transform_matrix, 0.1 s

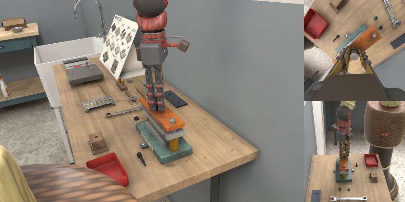R 563 -253 144, 0 0 -100, 91 -43 0, 30. Camera -87 -155 483, 88 -11 -46, -16 -98 -8
matrix: 0.425 0.905 0.003 0.563 0.905 -0.425 -0.001 -0.253 0.000 0.003 -1.000 0.144; gripper: 0.030

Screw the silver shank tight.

matrix: 0.826 0.564 0.009 0.563 0.564 -0.826 -0.003 -0.253 0.006 0.008 -1.000 0.144; gripper: 0.000
